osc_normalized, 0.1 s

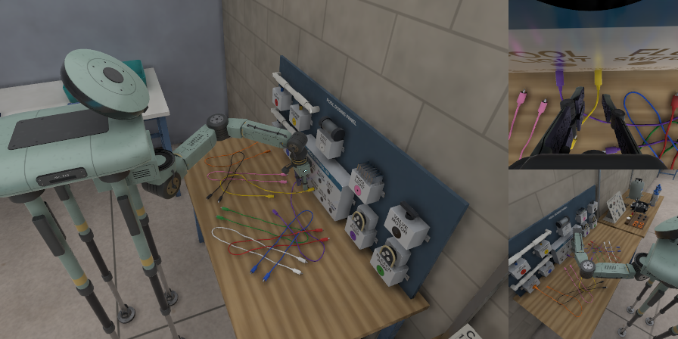R 824 -46 90, 21 0 -98, -2 -100 0, 30. Base. Camera 226 -991 1072, 28 72 -63, 93 -36 0

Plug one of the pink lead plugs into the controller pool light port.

[-0.036, 0.153, 0.020, -0.004, 0.011, -0.090, 0.51, 0.000, 0.000, 0.000]
